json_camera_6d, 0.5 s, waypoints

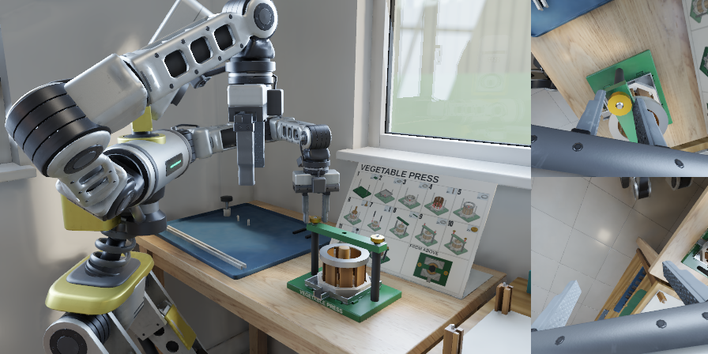R -19 -14 652, 2 97 22, 11 -22 97, 110. L 128 104 1134, 1 97 23, 100 -4 9, 38. Base. Camera 535, -2 -97 -22
{"right": {"position": [-0.019, -0.014, 0.652], "rotation": [-0.994, -0.010, 0.110, 0.110, -0.223, 0.969], "gripper": 0.110}, "left": {"position": [0.128, 0.104, 1.134], "rotation": [-0.092, -0.226, 0.970, 0.996, -0.035, 0.087], "gripper": 0.038}, "base": [0.000, 0.000, 0.000]}

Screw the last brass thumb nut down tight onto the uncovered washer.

{"right": {"position": [-0.019, -0.014, 0.652], "rotation": [-0.994, -0.010, 0.110, 0.110, -0.223, 0.969], "gripper": 0.110}, "left": {"position": [0.128, 0.105, 1.134], "rotation": [-0.033, -0.228, 0.973, 0.999, -0.022, 0.028], "gripper": 0.000}, "base": [0.000, 0.000, 0.000]}
